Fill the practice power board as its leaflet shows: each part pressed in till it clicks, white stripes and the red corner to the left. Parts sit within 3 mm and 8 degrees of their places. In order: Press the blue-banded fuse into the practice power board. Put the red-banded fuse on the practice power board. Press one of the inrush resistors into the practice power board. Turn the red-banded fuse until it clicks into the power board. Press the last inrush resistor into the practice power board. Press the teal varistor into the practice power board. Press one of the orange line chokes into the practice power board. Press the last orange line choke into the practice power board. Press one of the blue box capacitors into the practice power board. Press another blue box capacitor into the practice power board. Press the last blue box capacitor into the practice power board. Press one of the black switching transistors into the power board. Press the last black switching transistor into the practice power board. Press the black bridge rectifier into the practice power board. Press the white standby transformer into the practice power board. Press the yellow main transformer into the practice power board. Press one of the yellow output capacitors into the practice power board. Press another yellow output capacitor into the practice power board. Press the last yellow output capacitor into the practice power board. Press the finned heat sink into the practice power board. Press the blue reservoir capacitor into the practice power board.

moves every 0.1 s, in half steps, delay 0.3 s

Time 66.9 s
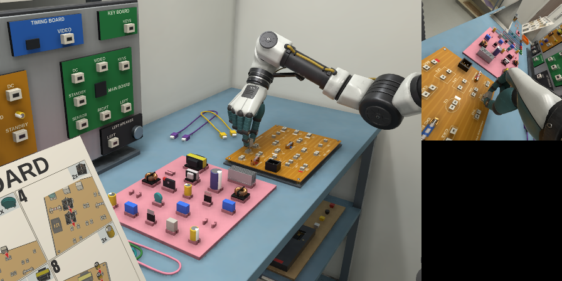C523 R530606510497600498447497415005t517532624i516559626m506545563r490543556l478542551e602569485

R503502497
hold
R503502497t500512496
hold
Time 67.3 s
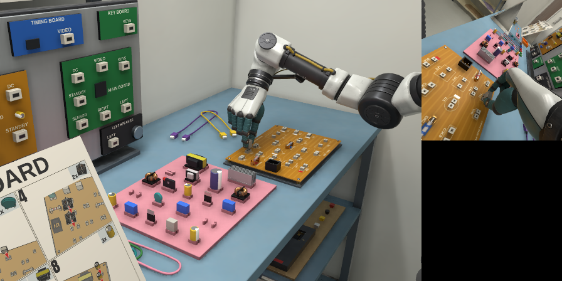C523 R529606510496600497448496415005t517532624i516559626m506545563r490543556l478542551e602569485

hold
hold
R501502498
R501506498
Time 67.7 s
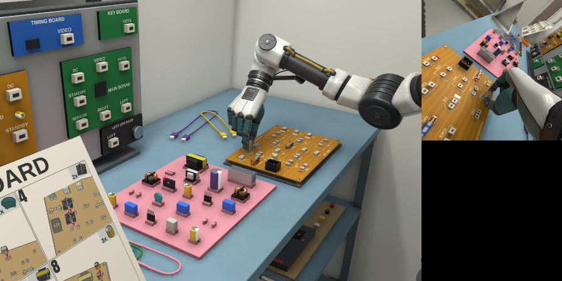C523 R530607510496600497448496415005t516532624i516559626m506545563r490543556l478542551e602569485

R503510497
R503512497
hold
R503510497
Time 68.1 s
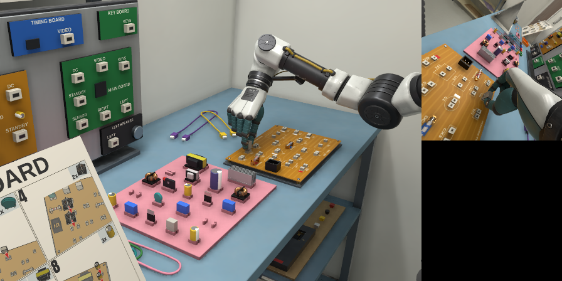C523 R529608510496600497448496415005t516532624i516559626m506545563r490543556l478542551e602569484

hold
hold
R503502497
R503496497
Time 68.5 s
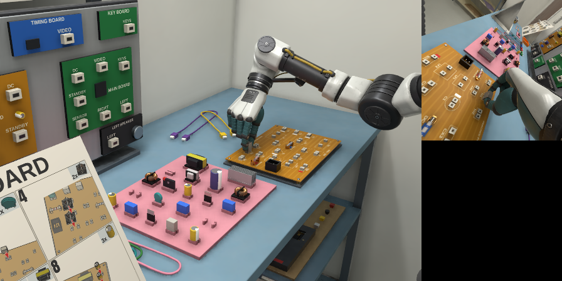C523 R529608510496600498448496415005t516532624i516559626m506545563r490543556l478542551e602569484

R503494497
R503492497
hold
hold
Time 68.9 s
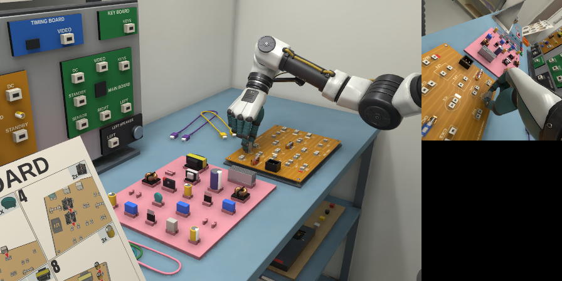C523 R529608510496600497448496415005t516532624i516559626m506545563r490543556l478542551e602569484

Rt500509498i501490497
Rt500503499i500497499
Rt500499500i500501500
R501488498500502500500t500497500i500503500
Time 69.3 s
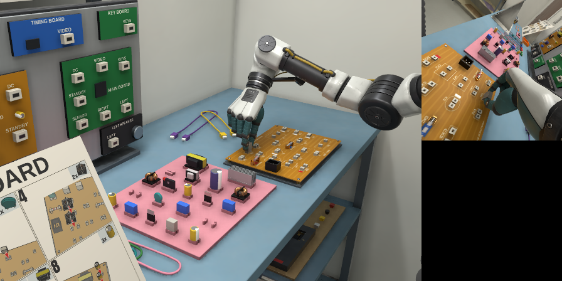C523 R530608510496600497448496415006t516531624i516560626m506545563r490543556l478542551e602569485

R503474497501514498500t500495500i500505500
R504462495501528498500t499494500i499508499m500499505r500498504l500499501
R506464490501536498500t499497500i499506499m500499504r500499503l501498505
R506468487500538500500t499500500i499503500m500499508r500498507l500499504
R504476483500538500500m500500505r500500504l500499503
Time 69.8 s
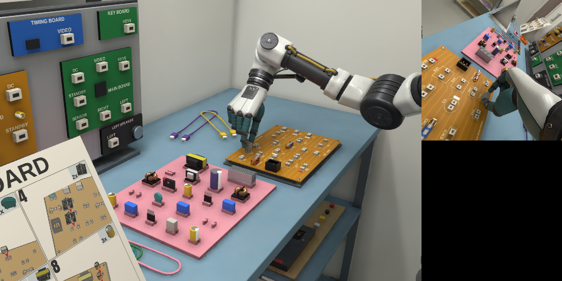C523 R530603510497600498437497422015t516525624i516566625m506544565r490542557l478541552e606570486

R504482483500538500500i500499500l500500502
R504488483500538500500m500501503r500500502
R504490483500538500500m500500502r500500502l501500502
R504490483500538500500m500500502r500500502
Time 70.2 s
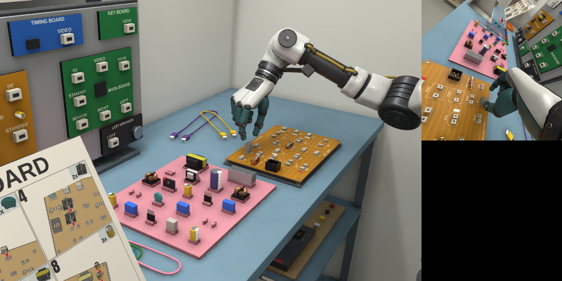C523 R530599507497600500419497442015t515526624i515568625m507544571r490541562l478540556e617571489

R504492483500538500500m500500502r500500502l500500502
R506494484500538500500l500500502
R506496484500538500500r500499501
R504496483500538500500r500499501
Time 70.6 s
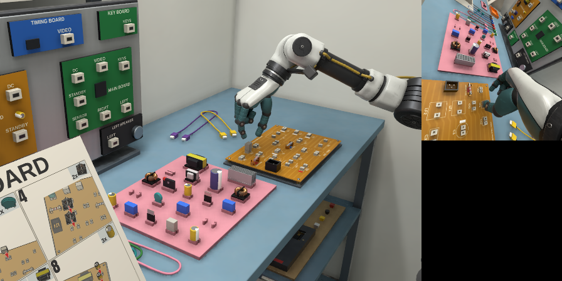C523 R531598505497600500408498462014t515526624i515567625m507544573r490541565l478540558e626572491

R503496484498538499500
R503498484498540499500l501499500
R504498485501538498500
R506500484501538498500
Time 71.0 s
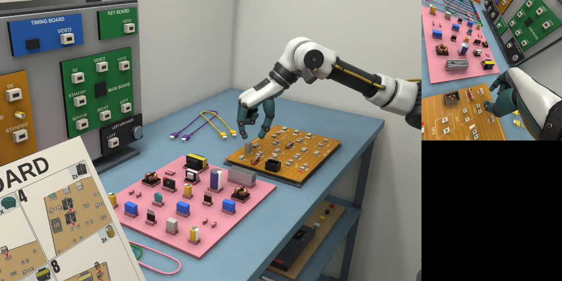C523 R532598502498600500401498488014t515526624i515567625m507544574r490540566l478540559e631574490

R504500483500538500500
R504502483498538499500
R504504483500538497500
R504506483500538497500
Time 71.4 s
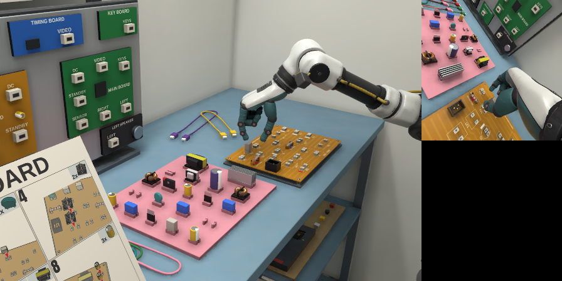C523 R532598499498600501401498515014t515526624i515567625m507544574r490540566l479539559e631580485

R504510483501538498500
R503516487500536500500
R502522488500532500500
R504516493501520498500
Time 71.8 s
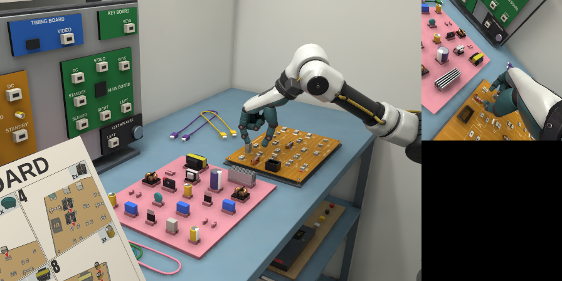C523 R533600496499600500409499541014t515526624i515567625m507544574r490540566l479539559e626590474

R502506494501508498500
R501498498
hold
hold
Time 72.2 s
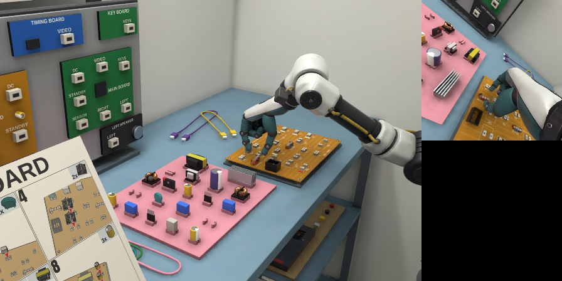C523 R534604495500600500416500555014t515526624i515567625m507544574r490540566l479539559e623595466

R501504498
R500512497
R500518497
R500516497
R501514498
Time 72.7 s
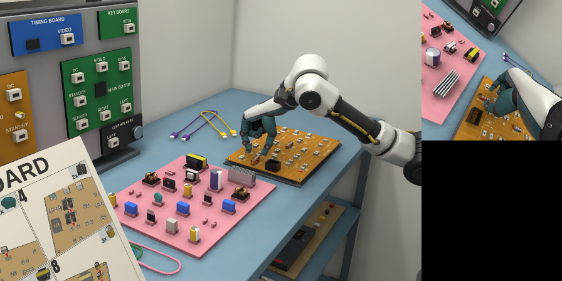C523 R534605495500600500416500555014t515526624i515567625m507544574r490540566l479539559e623595466

R501508498
hold
hold
hold
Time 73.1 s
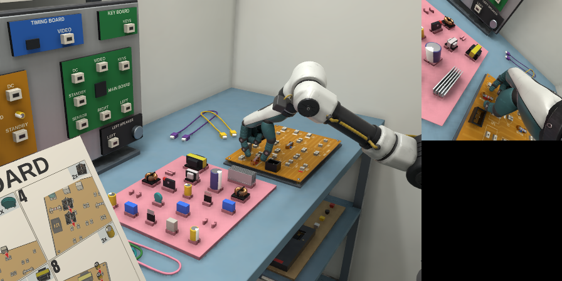C523 R533609495500600500416500555014t515526624i515567625m507544574r490540566l479539559e624596464

Rt500504500i500496500
hold
Rt500504500i500496500
Rt500504500i500496500
Ri500496500
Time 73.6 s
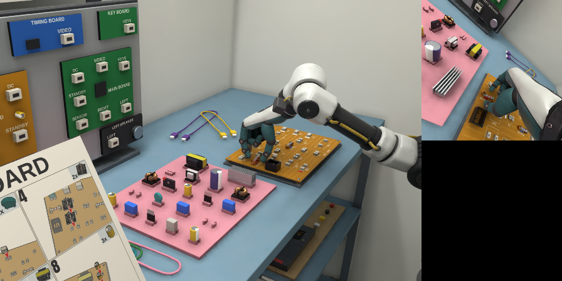C523 R533609495500600500416500555011t515529624i515565625m507544574r490540566l479539559e624596464

Rt500503500i501496500
Rt500503500i501495500
Rt500504500i501495500
Ri500496500
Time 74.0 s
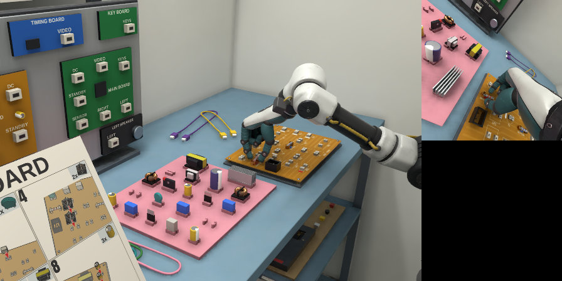C523 R533609495500600500416500555005t515533624i516560625m507544574r490540566l479539559e624596464

Rt500504500i500495500
Rt499504500i500495500
Ri500498500
Rt500502499i501496498
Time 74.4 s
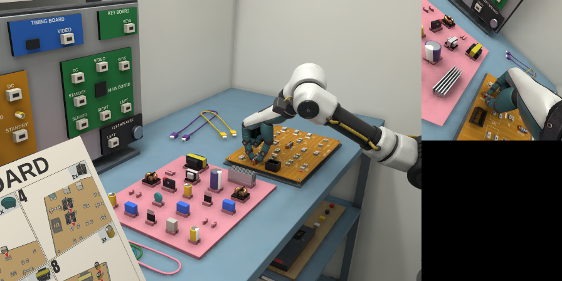C523 R533609495500600500416500555000t515536624i516556626m507544574r490540566l479539559e624596464

Rt501506498i502492497m500500498r500500498l500501498
Ri502491497m500500497r500500497l501500497
Rt501507498
Rm500500497r500500497l501500497
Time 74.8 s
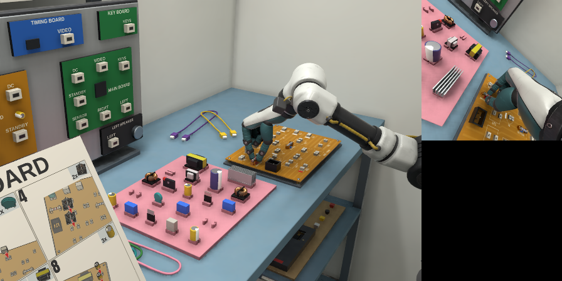C523 R533609495500600500416500555000t515538624i517555626m507544573r490540565l479539558e624596464

Rm500500497r500500497
Rm500500497l500500498
Rt500505499i500494498
Rt500502499i500498499m500500501r500500501l500500501
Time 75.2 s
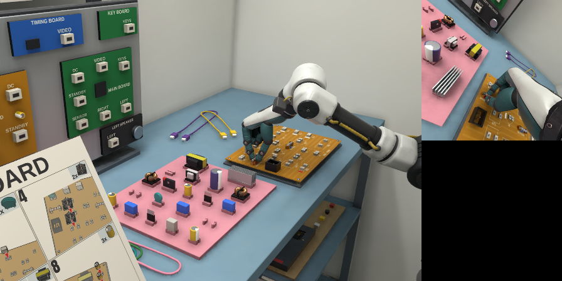C523 R533609495500600500416500555000t515538624i517555626m507544570r490540562l479539555e624596464

Rt500499500i500501500m500500502
Rt500497500i500503500
Rt500495500i500505500
Rt500494500i499507499m500500502r500500502l500500502
Rt500497500i499505500
Ri499502500m500499503r500500502
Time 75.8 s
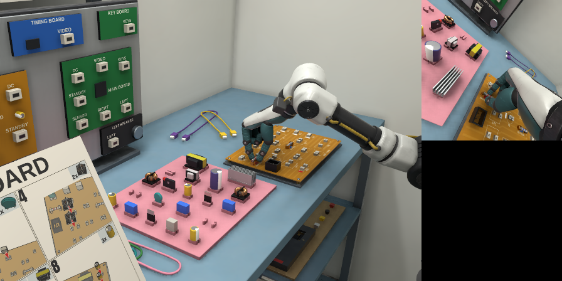C523 R533609495500600500416500555000t515535624i516557626m507544570r490540562l479539556e624596464

Rm500500502r500500502l500500502
hold
Rm500500501
R503494497
R503492497
R500488497
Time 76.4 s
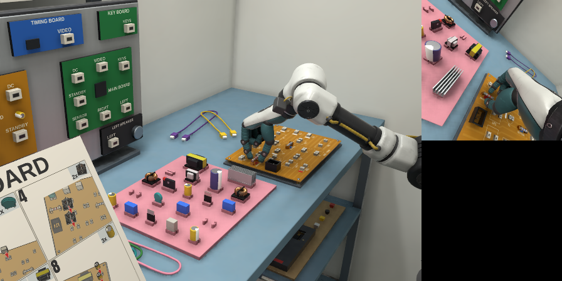C523 R533609495500600500416500555005t515532624i515562626m507544573r490540565l478539559e624596464

R500486497
R500484497
R501486498
hold
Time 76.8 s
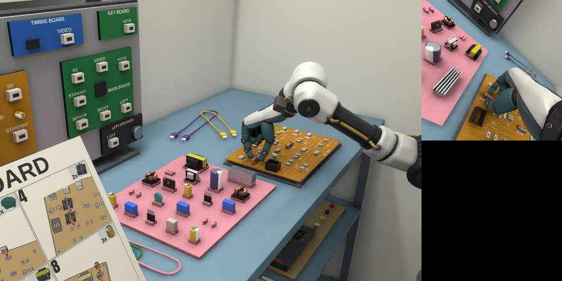C523 R533608495500600500416500555005t515532624i515562626m507543574r490540565l478539559e623596465

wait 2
Rt500505500i501494500
hold
Ri501494500
Rt500504500i501494500
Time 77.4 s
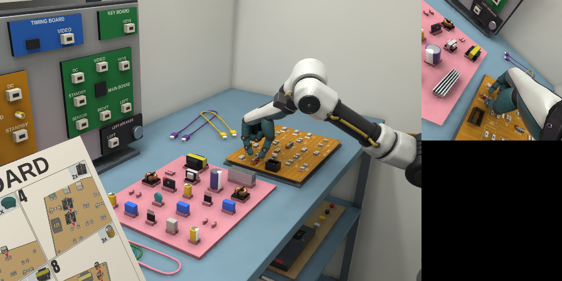C523 R533606495500600500416500555005t515532624i515562626m507543574r490540565l478539559e623595465

Rt500504500i501494500
Rt499504500i500495499
Rt500504500
Rt500504499i500495499r500501500
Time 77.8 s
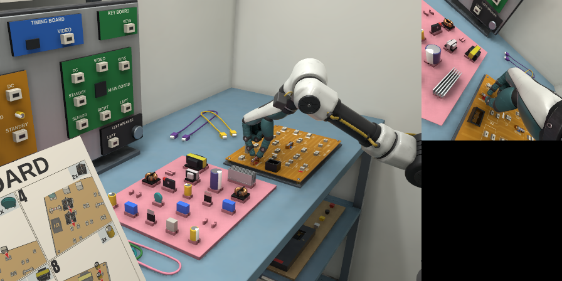C523 R533606495500600500416500555000t515538624i517554626m507543574r490540565l478539559e623595465

Rt501510496i502488496m500500498r500501498l501500499
R501500496t502517493i504481492m500500497r500500497l501500497
R501504496t502521492i504479491m500500497r500500497
R503506497t503522491m500500497r500500497
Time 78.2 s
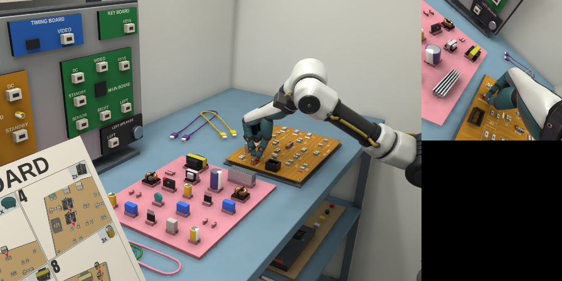C523 R533606495500600500416500555000t515540625i516552626m507543574r490540565l478539559e623595465

R501508498t503522491i504480490m500500497r500500497l500500498
R501512498t501506499i500497499m500500497r500500497l500500498
R501514498t502511497i501493497r500501499l500501499
R503514497t503519493i504482492m500501498r500501499l500501499
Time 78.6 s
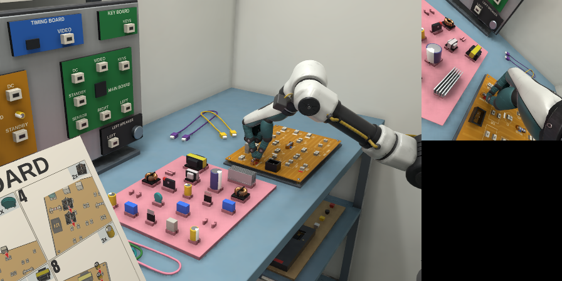C523 R533607495500600500416500555000t514540624i517549625m507543570r490540562l479539556e624596465

Rt502513495i502486494l500501499
Rt502509497i502490496
R504504498m500500501r499500501l500500501
R504496498m500499502
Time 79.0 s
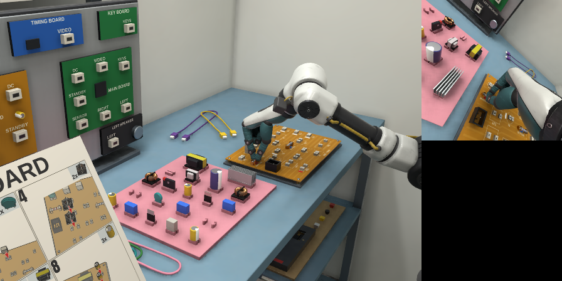C523 R533609495499600501416499555000t514541625i517550625m507544567r490541560l479540554e624596464

R503490497
R503482497i501492497r500500501
R503482497t502510497i501491497
R501486498t502511496i501490496
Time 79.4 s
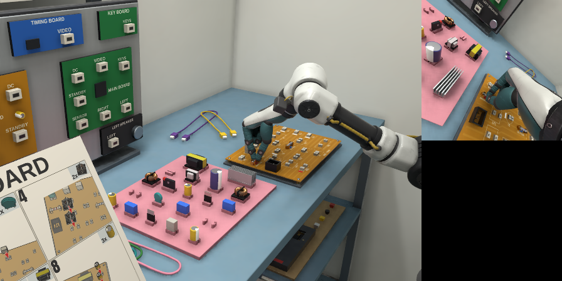C523 R533608495500600500416500555000t514541625i517550625m507544568r490541561l478540555e624596465

Rt502512496i502488496m500500499r500501499
Rt502513495i502487495l501500499
R500496497t502514495i502486495r500501498
R500492494m500501499
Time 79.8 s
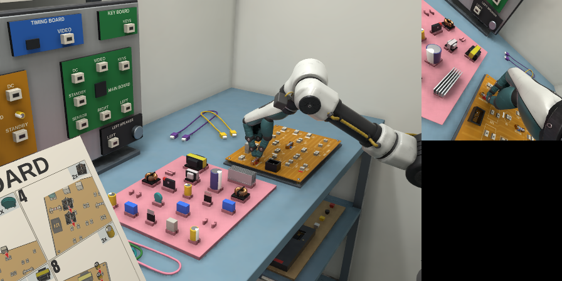C523 R534606495500600500416500555000t514541624i517551625m507543568r490541561l478540555e623595465

R493474486500492500500t502508497i501493497m500500501r500500501l500500501
R487454476500484500500t502496499i499507500m500500504
R475450458500472500500t502488500i498515501m499500506
R467460443500464500500i499510500m499500506r500498504l500500502
R461472435502460501500i499512500
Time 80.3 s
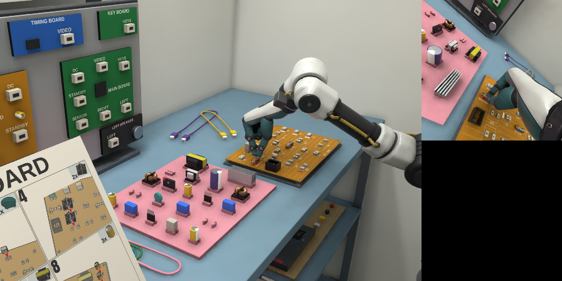C523 R533603493500600500415500552000t513540625i517549625m507544568r490542560l479540555e620595465

R459480431500460503500t500496500
R459488431499460502500r500500502l500500502
R462492434500460500500
R461496435500458500500
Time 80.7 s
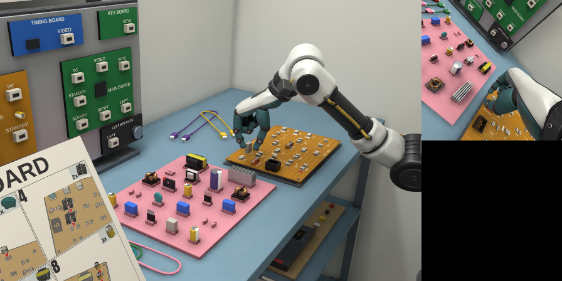C523 R524596481499600501403499526010t515529624i516564625m506544575r490540564l478540557e610596458

R459496434500458503500l500499501
R461496435500460503500
R463496435499462502500l501499501
R462496434499460502500
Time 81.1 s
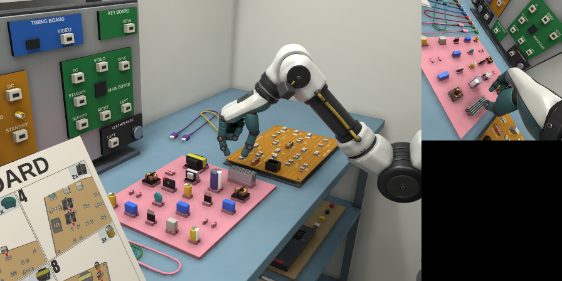C523 R517596469499600500400499501011t515528624i515566625m506544575r490540566l478540558e600596449

R460496432499460502500
R461496435500460500500
R461496435500460500500
R461498435500460503500
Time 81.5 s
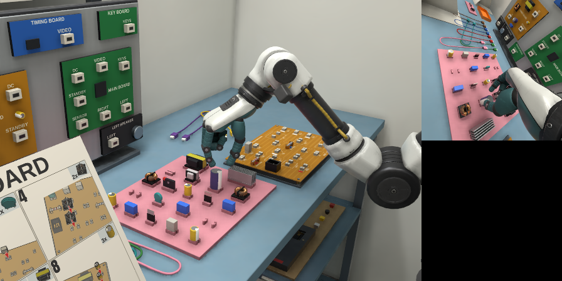C523 R509596456498600500404498473012t515528624i515566625m506544575r490540566l479539560e591593440

R460498432500460503500
R462500434499460502500
R462504434499460502500
R461512435499460502500
